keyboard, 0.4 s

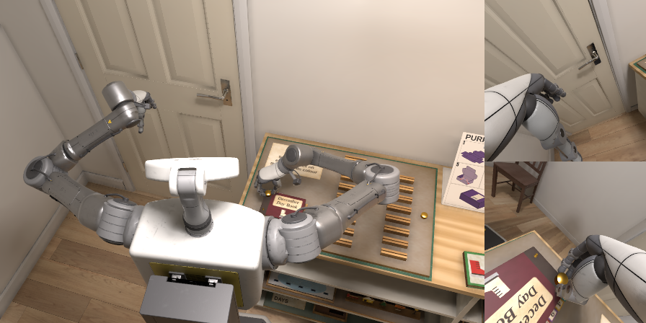R 12 1431 996, 0 100 0, -100 0 5, 18, tips 16 34 134, 26 69 135, 7 68 135, -11 46 61. L -413 1126 1128, 0 100 0, -15 0 -99, 104, tips 9 10 133, 25 -112 135, 7 -113 135, -11 -113 131. Base. Camera 1523, -5 78 63, 100 6 0

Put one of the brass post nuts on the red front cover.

R> z11 thumb 1 -11 2 index 0 11 1 middle 0 9 2
